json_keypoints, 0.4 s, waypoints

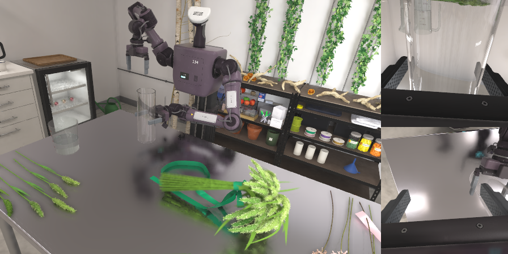R 392 -172 325, 0 0 -100, 0 100 0, 110. L 512 -24 128, 97 -26 0, 26 97 0, 110. Camera 1364 739 658, -78 -45 -45, -53 85 8
{"right": {"points": [392.0, -171.5, 444.5, 391.8, -236.6, 324.6, 391.7, -106.6, 324.5]}, "left": {"points": [396.2, 7.3, 127.5, 528.9, 38.9, 127.7, 495.2, -86.7, 127.3]}}

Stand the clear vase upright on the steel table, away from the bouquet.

{"right": {"points": [391.9, -171.7, 444.4, 391.7, -236.7, 324.4, 391.6, -106.7, 324.4]}, "left": {"points": [359.9, 17.0, 131.9, 492.6, 48.7, 132.0, 459.0, -76.8, 131.5]}}
